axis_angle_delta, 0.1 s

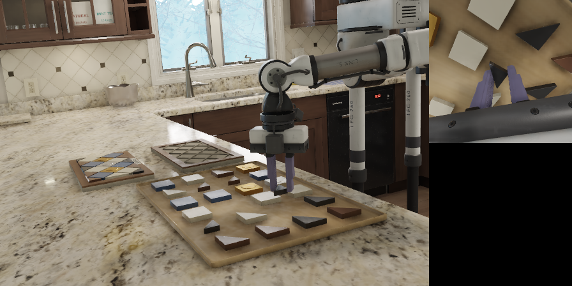R 669 185 55, 0 1 -100, -64 77 0, 23. Base. Camera 1201 925 348, -45 -87 -21, -88 48 -9

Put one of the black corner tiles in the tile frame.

position: -1.4 -4.7 0.8; rotation: -0.33 0.60 -0.73 0.1; gripper: 1.7
base: 0.0 0.0 0.0
